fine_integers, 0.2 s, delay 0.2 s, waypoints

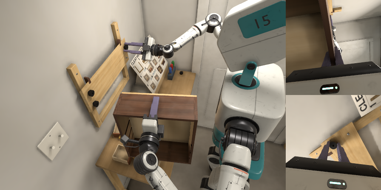R 723 -165 475, 100 9 0, -6 69 -72, 31. L 376 203 494, 26 -97 0, 1 0 100, 12. Base. Camera 155 656 1040, 37 -60 -70, -90 -42 -11
72343,-16546,47523,-6910,14415,-5581,3062,37606,20306,49406,15635,2100,2024,1194,0,0,0

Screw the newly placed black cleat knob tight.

72170,-16583,47466,-441,15662,961,2401,37439,20217,49808,15545,2083,2035,0,-2,3,2
